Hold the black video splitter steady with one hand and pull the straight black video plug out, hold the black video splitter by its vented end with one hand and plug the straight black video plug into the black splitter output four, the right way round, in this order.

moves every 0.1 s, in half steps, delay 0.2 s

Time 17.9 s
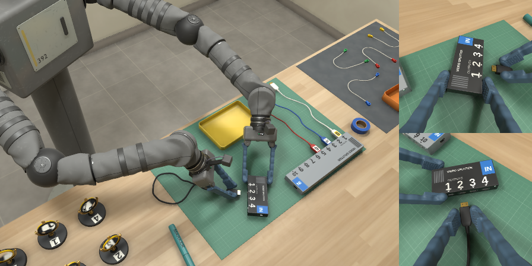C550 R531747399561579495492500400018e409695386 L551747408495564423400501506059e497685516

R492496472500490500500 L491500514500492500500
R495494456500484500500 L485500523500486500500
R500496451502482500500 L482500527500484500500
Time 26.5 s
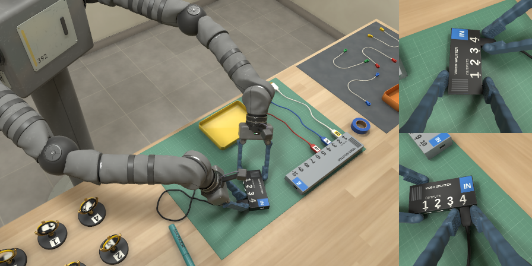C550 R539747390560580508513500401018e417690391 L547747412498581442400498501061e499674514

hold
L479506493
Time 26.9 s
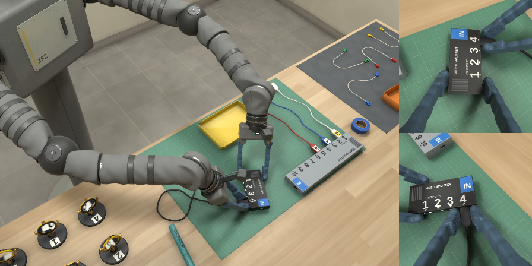C550 R539747390560580508513501401018e417690391 L547747412498581442400498501061e499674514

R502500502 L500504498502494500500
R498500502500500498500 L506502499500490498523
L508502500500492498500
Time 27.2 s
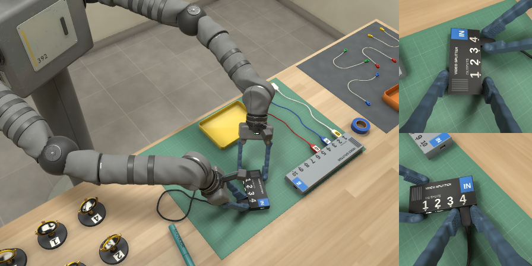C550 R539747390560579508513501401018e416690391 L547747412498581442400498501061e499674514

R498500502
R500500502500500500500
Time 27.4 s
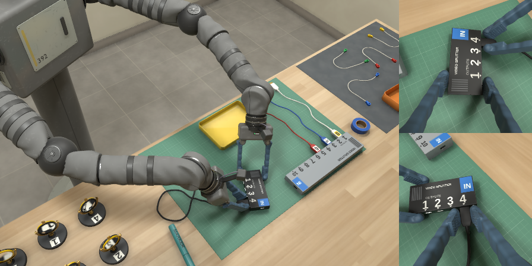C550 R539747390561579508513501401018e416690391 L547748412499582442400498498061e499674514

hold
hold
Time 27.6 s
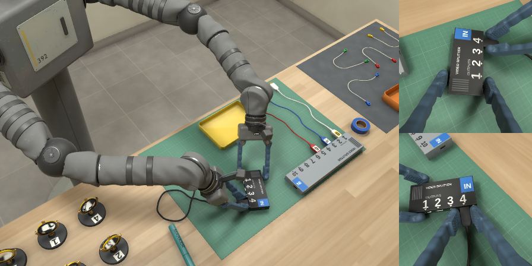C550 R539747390561579508513501401018e416690390 L548748412501582442400498496076e499674515

L500496502
L499478504
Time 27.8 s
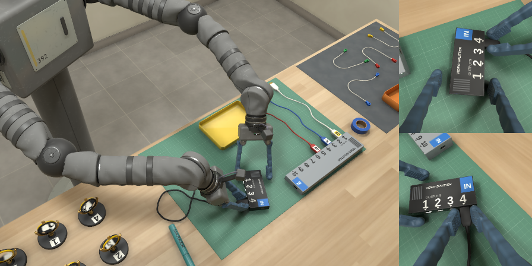C550 R538747390561579508512501401018e416690390 L548748412501582442400499496084e499674515

R500500500500502500500 L501454506
R500500498500510500500 L499426516
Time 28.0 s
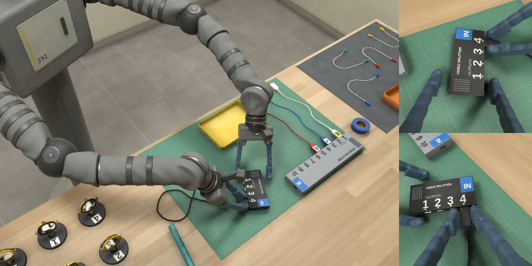C550 R538747390561579508512501401018e415691390 L548748412501582442400499496084e499674515

R504500493500520500500 L494408525
R507500487500532500500 L488400538
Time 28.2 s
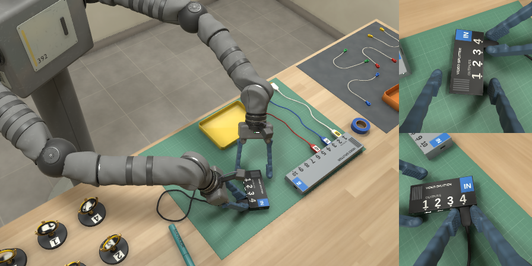C550 R538747390561579508512501401018e415691390 L548745412501582442400499496084e500672516

R512500484500544500500 L483400550
R514500483500552500500 L477406560
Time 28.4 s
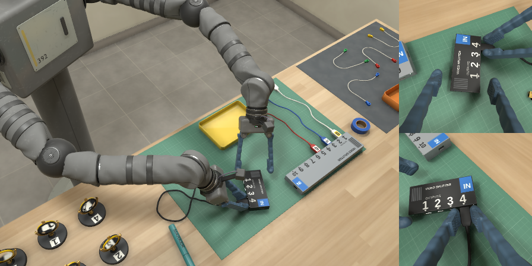C550 R539747390561579506509501400018e415691390 L548739414501582442400499496084e502668519

R516500485500554500500 L473414566
R516500485498548500500e529482529 L474430562502500502500e508442577
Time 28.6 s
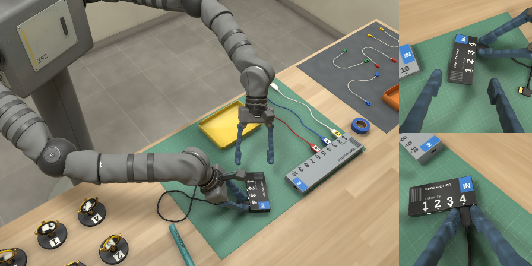C550 R539747388561579500498501400018e416691391 L547731417502582442400499496084e503662525

R515500487498540500500e529474529 L477450550
R510500492498528500500 L485470532
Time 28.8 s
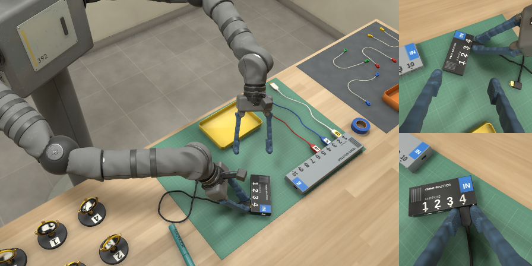C550 R540747387561579491484501401018e417690392 L545724422502581442400499496084e505657533

hold
hold
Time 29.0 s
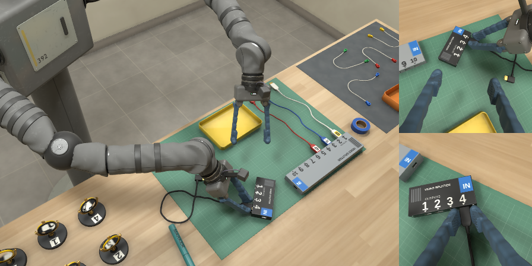C550 R541747386559579483472500404018e420688395 L543719427502582442400499496084e505653538

hold
hold
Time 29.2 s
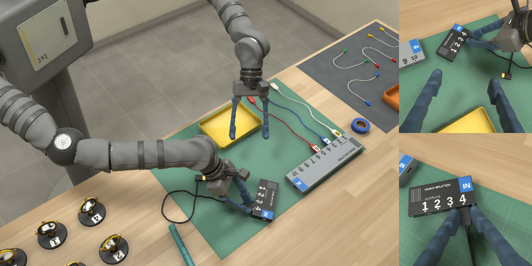C550 R542747386558579480467500406018e421687396 L542717428501582442400499496084e505652540

hold
R500500500500500500521
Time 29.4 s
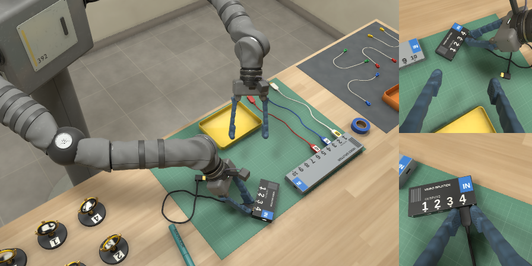C550 R542747386558579479466500406018e421687396 L542717429501582443400498496084e505651540

hold
hold
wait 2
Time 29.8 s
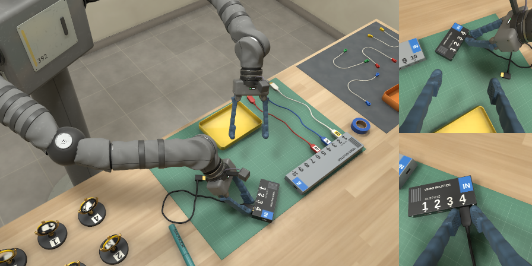C550 R542747386558579479466500406018e421687396 L542717429501582443400498496084e505652540

hold
R500498500
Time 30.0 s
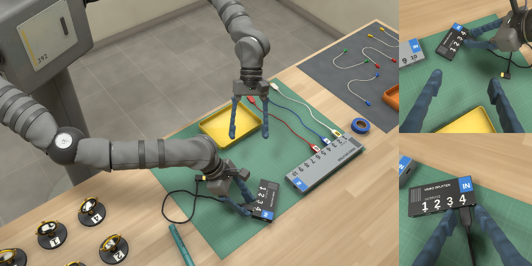C550 R542747386558579479466500406039e421687396 L542717429501582443400498496084e505652540

R491488504e490488479
R478472507e480476459
R456450515
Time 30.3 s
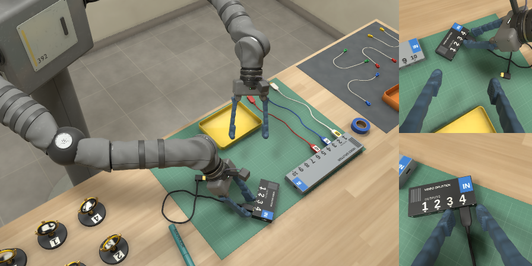C550 R542747386558579479466500406039e421687396 L542717429501582443400498496084e505652540

R436432523
R418422527
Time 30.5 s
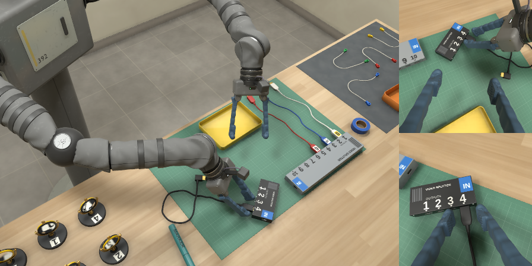C550 R541746386558579479466500406039e420685394 L542717429501582443400498496084e505652540

R412420530
R414430528
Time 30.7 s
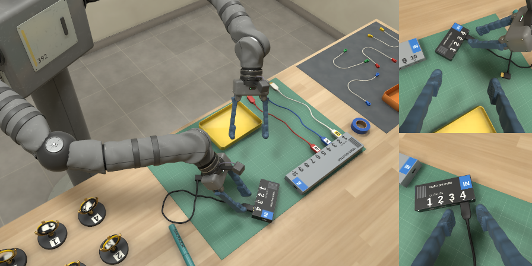C550 R537741388558579479466500406039e417683388 L542717429501582443400498496084e505652540

R427442525
R449462518
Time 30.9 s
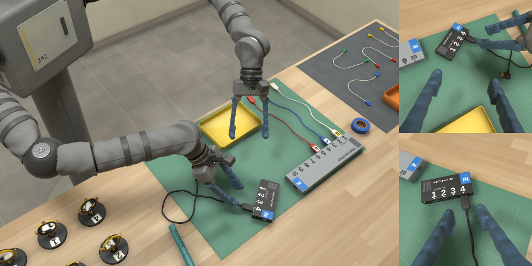C550 R530735390558578479466500406039e412680381 L542717429501582443400498496084e505652540

hold
hold
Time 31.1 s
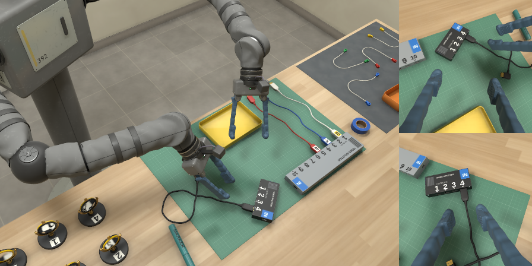C550 R524730392558578479466500406039e408677377 L542717429501582443400498496084e505652540

hold
hold
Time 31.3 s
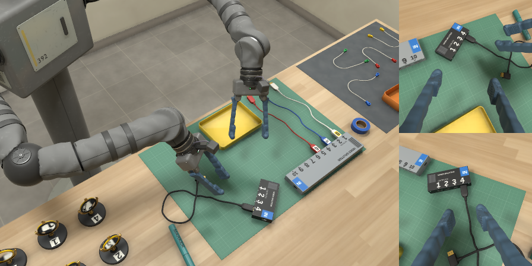C550 R521727393558579479466500406039e406675375 L542717429501582443400498496084e505652540

hold
hold
